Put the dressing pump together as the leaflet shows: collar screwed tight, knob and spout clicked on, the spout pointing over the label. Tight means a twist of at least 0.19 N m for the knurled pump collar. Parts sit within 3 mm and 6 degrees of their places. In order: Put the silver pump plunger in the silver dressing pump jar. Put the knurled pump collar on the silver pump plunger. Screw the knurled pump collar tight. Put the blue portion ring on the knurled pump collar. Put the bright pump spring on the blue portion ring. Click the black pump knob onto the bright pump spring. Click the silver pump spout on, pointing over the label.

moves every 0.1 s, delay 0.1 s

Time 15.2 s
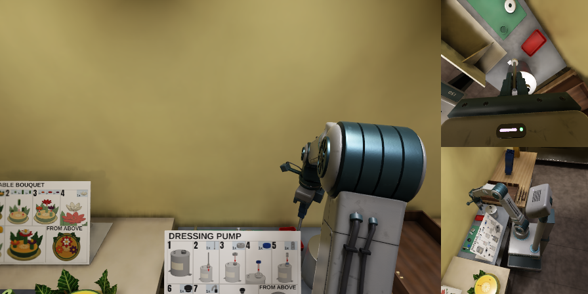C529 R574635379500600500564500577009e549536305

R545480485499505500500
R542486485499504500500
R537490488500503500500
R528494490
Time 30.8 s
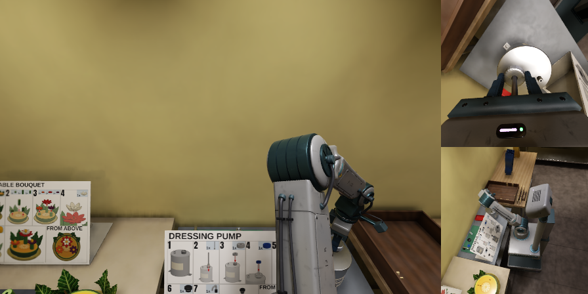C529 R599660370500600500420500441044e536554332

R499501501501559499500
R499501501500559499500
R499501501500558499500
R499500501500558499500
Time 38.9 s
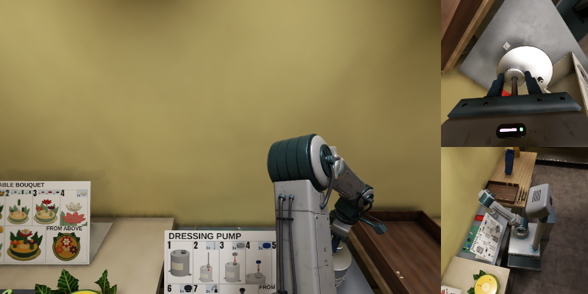C529 R599662370500600500419500441045e535555333

R500499501500559500500
R500499501500558499500
R499498501500558499500
R499498501500558499500e482518513
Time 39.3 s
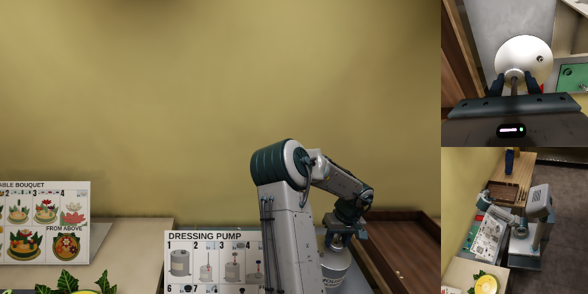C529 R599662370500600500400500510045e531559337

R499498501500556499500
R499498501500545499500
R499498501500532499513
R499498501500517499500
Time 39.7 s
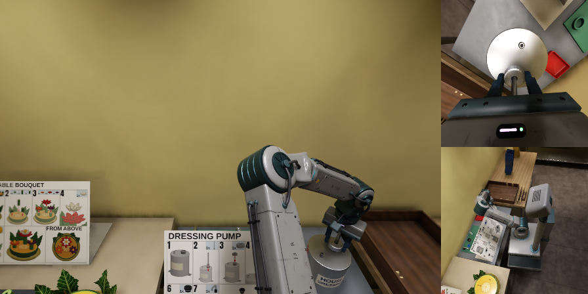C529 R599662370500600500431500573045e525566341

hold
hold
R501501499500496500500
R500500499500477500500
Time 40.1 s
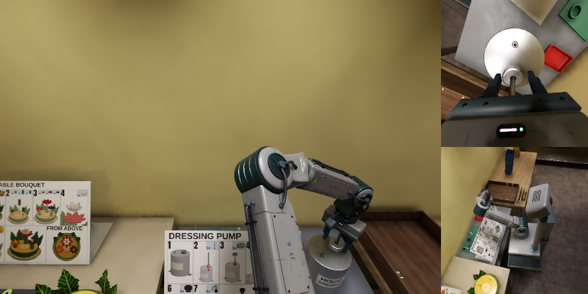C529 R599661370500600500437500578058e524567342

R500500500500455500500e509488492
R500500500500444500500
R500500500500442500500
R500499499499442501500
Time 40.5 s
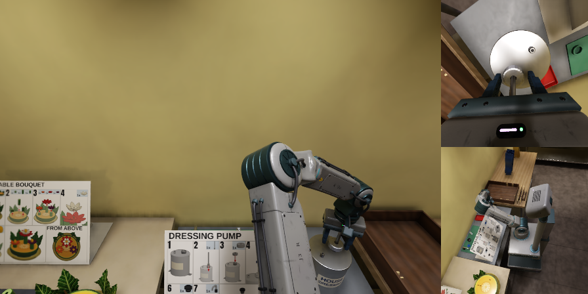C529 R599661370501600501402500517058e529561338

R500500499499442501500
R500500500500442500500
R500500500500442500500
R500499500500442500500e515489489
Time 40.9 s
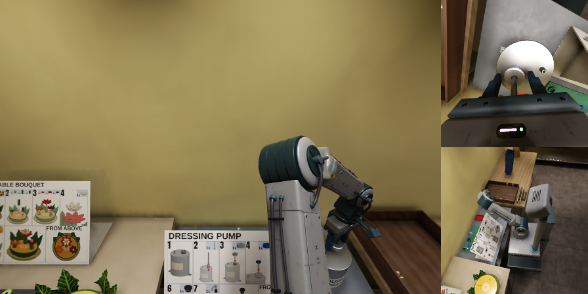C529 R599661370500600500415500447058e534556334

R500500500500442501500
R500500500500442501500
R501500500500443501500
R500500500500443500500
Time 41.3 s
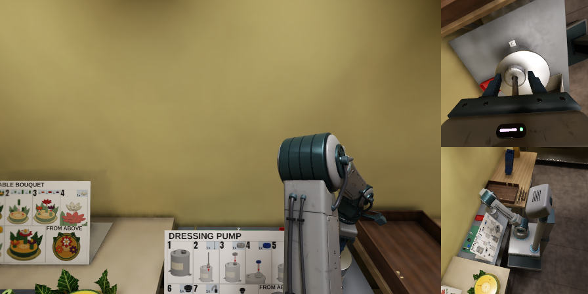C529 R599661370500600500492500400058e543550328

R500500500500442500500
R500500500500442500500
R500500500500442500500
R500500500500442500500
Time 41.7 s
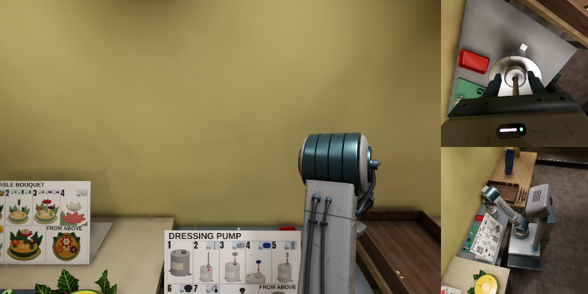C529 R599661370500600501569500428058e550547323

R500500500499442501500
R500500500499442501500
R500500500500442500500
R500500499500443500500e512497492
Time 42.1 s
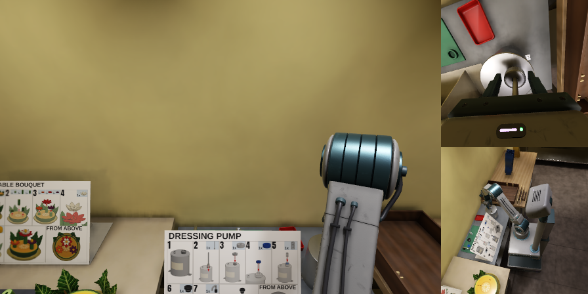C529 R599661370500600500600500503058e557546318

R500499499500443500500
R500500500500442501500
R500500500500442501500
R500500500500442500500
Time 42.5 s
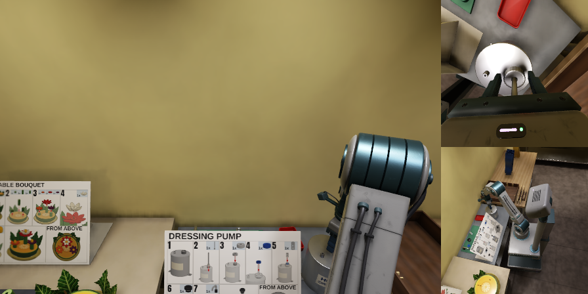C529 R599661370500600500573500569058e561545316

R499500500500442500500
R500500500500442500500
R500500500500443501500
R500500500500443501500
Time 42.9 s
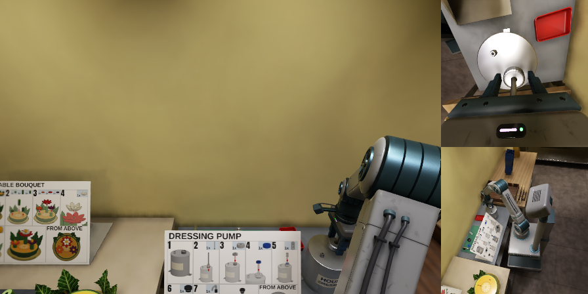C529 R599661370500600500498500600058e567545312

R500500500500444500500
R500500500500455500500
R500500500500469500500
R500500500500484500500
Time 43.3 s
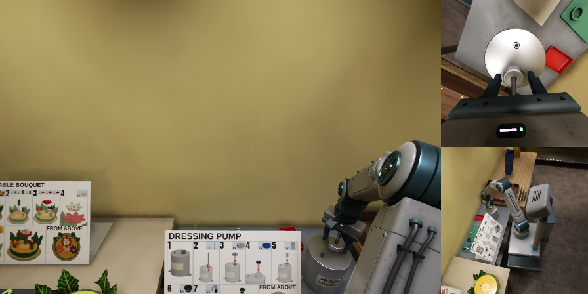C529 R599661370500600500430500572058e574546308

hold
hold
R500500500500500501460
R500500500500500500460
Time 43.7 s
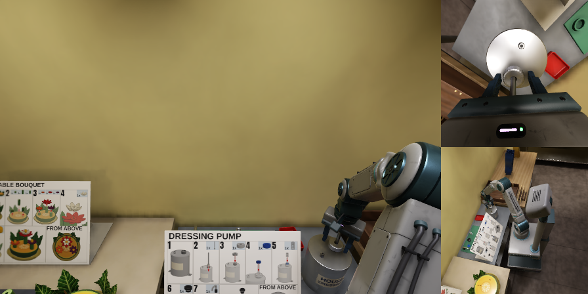C529 R599661370500600500426500568052e575546308

R500500500500500500460
R499500501500500500490
R499500501500500500490
R499500501500500500490
hold
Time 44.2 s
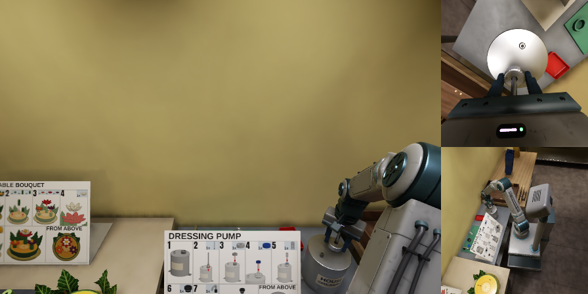C529 R599661370500600500426500568045e575546308

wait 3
R499500501500523500500e490498506
R499500501500546500500
R499500501500556499500
R499500501500557499500
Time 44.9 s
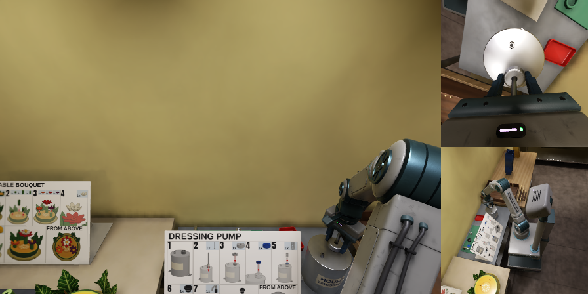C529 R599662370500600500460500592045e572546310

R499500501500557499500
R499500501500557499500
R499500501500557500500
R499500501500557500500
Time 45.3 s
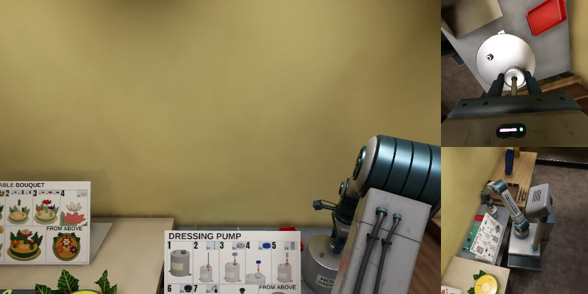C529 R599662370500600500548500588045e564545314

R499500501500557499500
R499500501500557499500
R499500501500558499500
R499500501500558499500
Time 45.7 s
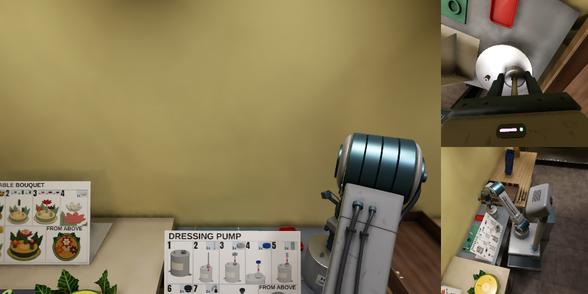C529 R599662370500600500594500535045e560546317

R499500501500557499500
R499500501500557499500
R499500501500557499500
R499500501500557499500e480505512
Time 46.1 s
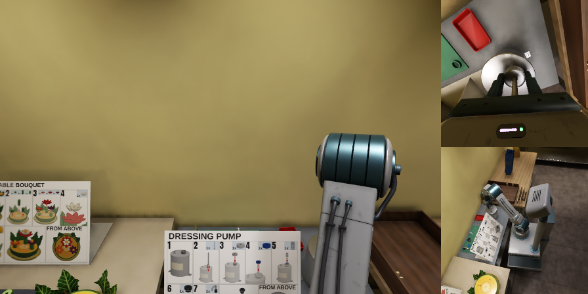C529 R599662370499600500584501446045e552547322

R499500501500557499500
R500499501500557499500
R500499501500557499500
R500499501500557499500
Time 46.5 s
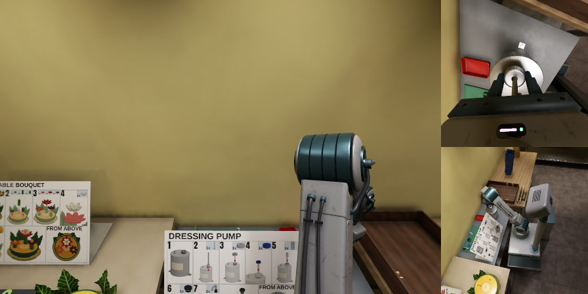C529 R599662370499600501519501402045e545549326

R499499501499557499500
R499499501499557499500
R499499501500557499500
R499499501500557500500
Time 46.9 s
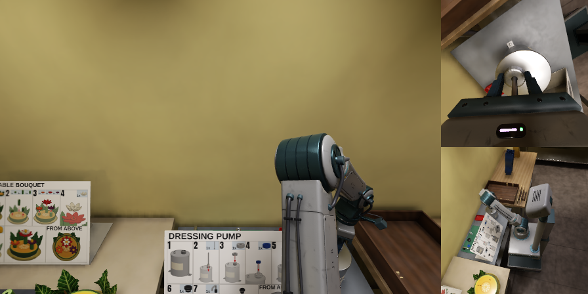C529 R599662370500600501441500419045e538553331

R499499501500557500500e480515514
R499499501500557499500
R499499501500557500500
R499499501500557500500
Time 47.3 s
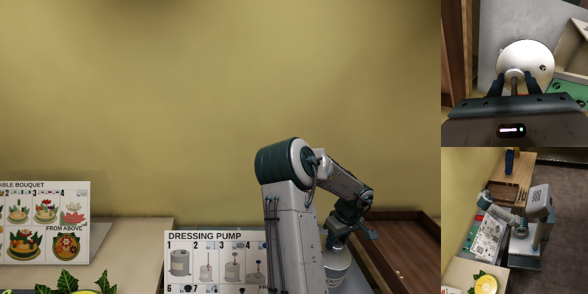C529 R599662370500600500401500488045e531559336

R499499501500557499500
R499498501500555499500
R499498502500546499500
R499498502500535499500
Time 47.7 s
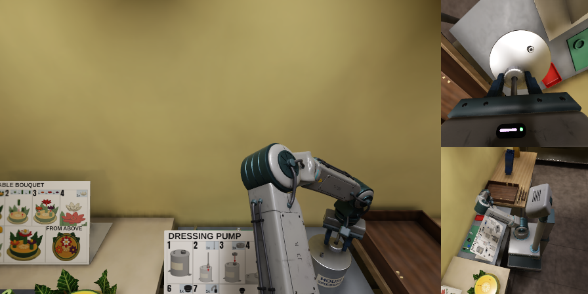C529 R599662370500600500415500553045e526564340

R499498501500525499500
R499498501500518500500
R498499501500510500500
R498499501
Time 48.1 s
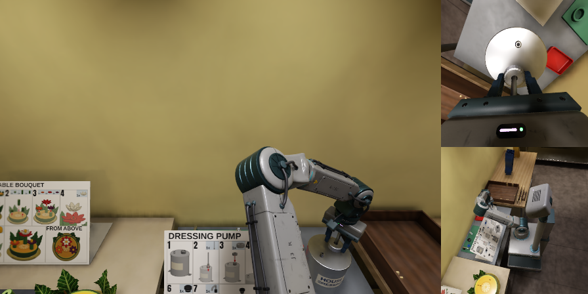C529 R599662370500600500436500577045e524567342

hold
hold
R498499500500503500516
hold
hold
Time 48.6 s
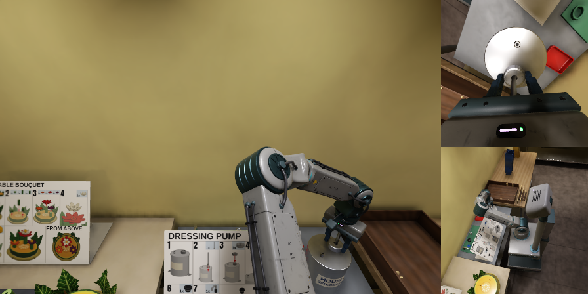C529 R599662370500600500437500578060e524567342

hold
R500491500500499500500
R498474500500496500500
R495458500500493500500e492481485
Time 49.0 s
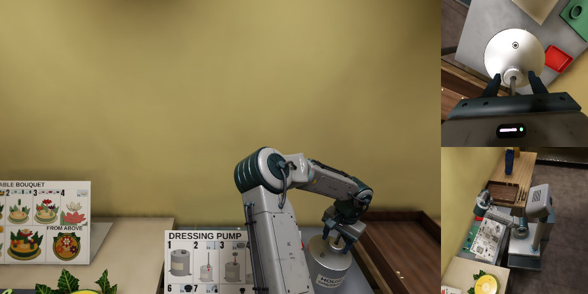C529 R599659370501600500438500578060e523565340

R490450499500491501500e489477480
R481450500500488501500
R472454501500486500500
R462463502500484500500
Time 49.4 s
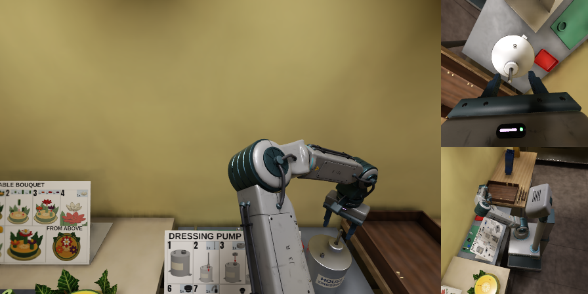C529 R593640370500600501427499568060e516555330

R453476503499481500500
R448489504499479500500
R445499505499477500500
R445508506500474501500
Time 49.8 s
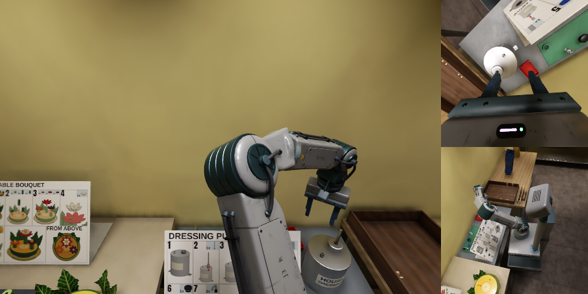C529 R577631372501600500413500549060e508549321

R447514507500471501500
R449519508500469500500
R450522508500468500500
R450525509500468500485
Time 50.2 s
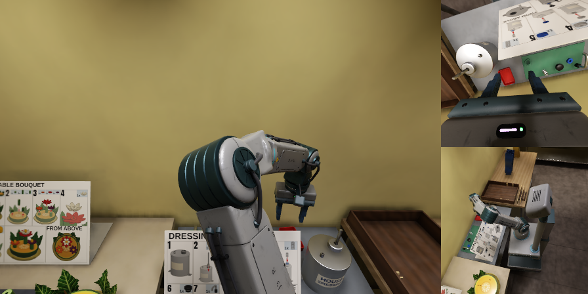C529 R554636375500600501401500510060e500546312

R452527510500467500500
R453529511499467500500e488508503
R455530511499467501500e488510506
R456531512500468501500
